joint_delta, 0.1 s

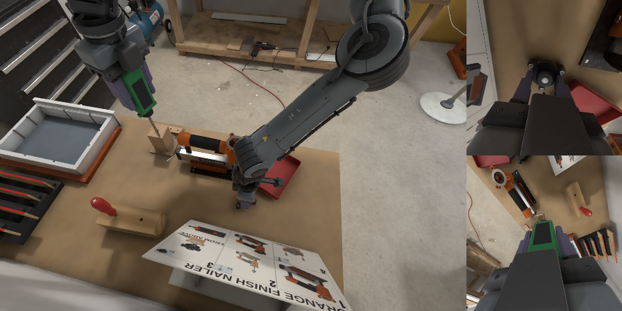R joints 118 28 -116 115 -69 18 104, 432 -128 1238, 0 0 -100, 94 -34 0, 46. L joints 66 12 -124 66 -46 -7 58, 447 115 835, 0 0 -100, -100 0 0, 46. Torso joints 628. Base. Camera 717 141 1544, -51 -13 -85, -22 98 -2

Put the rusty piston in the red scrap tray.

R500499500499500501500490 L517514508533486492510500 B500500500
